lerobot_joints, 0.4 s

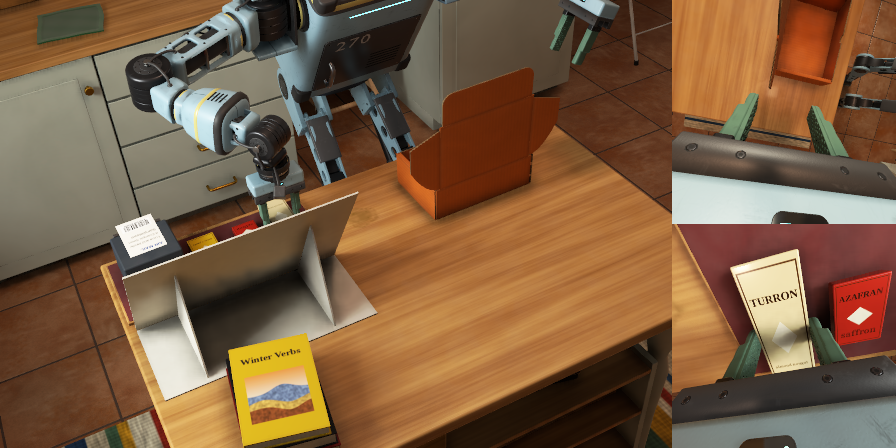R joints 115 74 -91 110 85 -82 37, 462 -409 24, 0 0 -100, -1 -100 0, 57. L joints 131 39 -71 75 110 -99 -46, 592 206 289, 0 -43 -90, -100 -1 0, 61. Torso joints 312. Base. Camera 1814 -822 1163, -71 28 -64, 43 90 -9
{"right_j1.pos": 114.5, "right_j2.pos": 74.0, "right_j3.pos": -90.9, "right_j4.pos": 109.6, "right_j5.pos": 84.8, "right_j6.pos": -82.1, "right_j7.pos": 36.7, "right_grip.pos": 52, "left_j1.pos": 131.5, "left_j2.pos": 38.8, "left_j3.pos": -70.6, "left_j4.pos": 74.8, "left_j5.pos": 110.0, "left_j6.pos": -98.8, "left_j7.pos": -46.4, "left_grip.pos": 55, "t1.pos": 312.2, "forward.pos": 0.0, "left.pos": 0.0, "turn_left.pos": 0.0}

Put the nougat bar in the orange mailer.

{"right_j1.pos": 122.0, "right_j2.pos": 72.2, "right_j3.pos": -90.8, "right_j4.pos": 111.5, "right_j5.pos": 89.2, "right_j6.pos": -88.3, "right_j7.pos": 36.1, "right_grip.pos": 43, "left_j1.pos": 131.6, "left_j2.pos": 38.8, "left_j3.pos": -70.6, "left_j4.pos": 74.6, "left_j5.pos": 110.1, "left_j6.pos": -98.9, "left_j7.pos": -46.5, "left_grip.pos": 55, "t1.pos": 311.1, "forward.pos": 0.0, "left.pos": 0.0, "turn_left.pos": 0.0}
